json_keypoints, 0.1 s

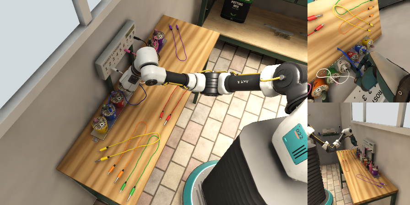R 498 -480 199, 13 -70 -70, 55 64 -53, 1, tips 16 34 107, 19 56 109, 7 45 63, -10 43 56, -22 42 51. Base. Camera 505 154 1064, -9 -50 -86, -98 19 -1
{"arm": {"points": [481.9, -395.5, 283.3, 492.0, -486.3, 204.7, 503.8, -472.7, 193.4], "thumb": [16.4, 33.8, 107.1], "index": [18.8, 55.6, 109.3], "middle": [6.8, 44.8, 62.8], "ring": [-9.9, 42.9, 55.5], "little": [-22.5, 41.6, 50.9]}, "base": [0.0, 0.0, 0.000]}

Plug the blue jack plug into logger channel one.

{"arm": {"points": [518.3, -417.0, 281.7, 534.8, -507.0, 203.5, 545.0, -493.5, 192.7], "thumb": [20.7, 56.7, 92.2], "index": [23.4, 34.6, 92.3], "middle": [6.7, 44.8, 62.9], "ring": [-9.9, 42.8, 55.2], "little": [-22.2, 41.6, 51.2]}, "base": [0.0, 0.1, 0.000]}
